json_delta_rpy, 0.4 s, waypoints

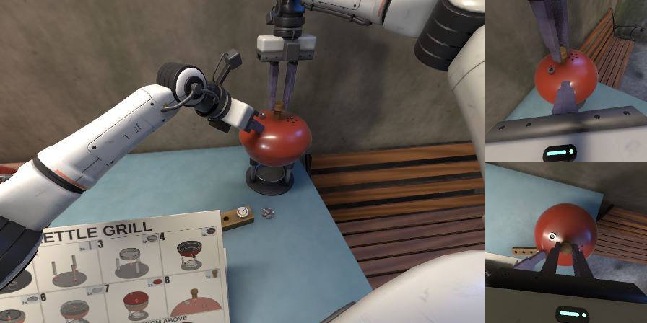R 565 -366 287, 0 0 -100, -26 -96 0, 29. L 537 -286 249, 25 -74 -63, -95 -32 0, 0. Base. Head -27 40. Camera 144 -37 516, 68 -35 -64, -45 -89 0

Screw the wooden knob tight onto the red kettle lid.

{"right": {"position": {"x": 2.7, "y": -1.3, "z": -3.0}, "rotation": {"roll": 0.0, "pitch": 0.0, "yaw": -50.2}, "grip": 0.00}, "left": {"position": {"x": 0.2, "y": -1.3, "z": -11.4}, "rotation": {"roll": 1.2, "pitch": 0.8, "yaw": -0.1}}, "base": {"forward": -0.2, "left": 0.0, "turn_left": 0.0}, "head": {"pan": -0.1, "tilt": 0.0}}
